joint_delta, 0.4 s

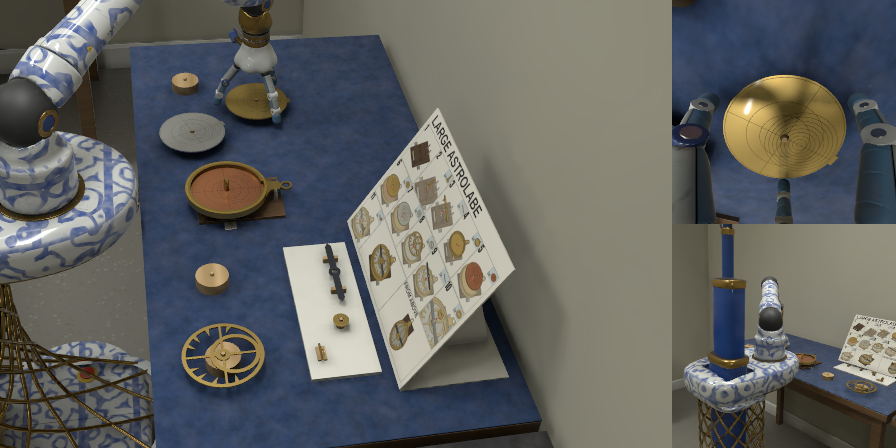R joints -51 63 -15 64 15 55 40, 497 406 28, 1 -1 -100, 100 -8 1, 142, tips 0 -84 146, 73 42 146, -73 42 145. Torso joints 532. Base. Camera 265 -1357 1266, 18 72 -67, 98 -19 6

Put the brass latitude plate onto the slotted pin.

R500500500501500499500496t500510501i492495501m508496501
